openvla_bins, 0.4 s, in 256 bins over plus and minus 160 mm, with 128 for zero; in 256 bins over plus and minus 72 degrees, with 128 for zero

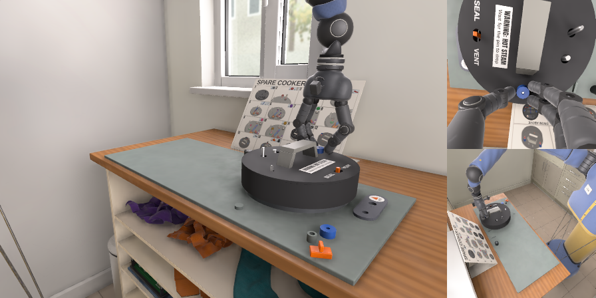R 243 -13 693, -2 96 29, -73 -21 65, 23, tips 0 -23 177, 15 22 178, -15 22 178. Base. Camera 278, -1 -96 -27

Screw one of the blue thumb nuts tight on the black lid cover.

128 128 128 128 127 128 28 128 131 128 128 126 128 128 124 128 128 128 128
